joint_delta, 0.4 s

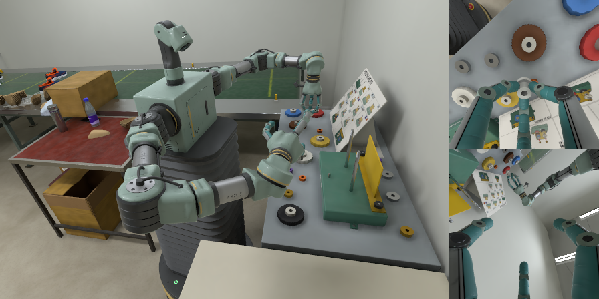R joints 100 59 -104 107 -3 50 42, 465 -95 340, 0 100 0, -42 0 91, 110, tips 0 -65 147, 54 31 147, -54 31 147. L joints 90 75 -87 92 -125 113 76, 442 497 122, -1 -4 -100, -10 99 -4, 18, tips 0 17 146, 15 -8 146, -14 -8 146. Torso joints 358. Base. Camera 590 -799 736, -38 75 -54, 92 39 -10

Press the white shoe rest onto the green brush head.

R454469510489511476467469t500512500i484490500m516490500 L528444561446619599525486t500490495i491507495m508508495 B500500500
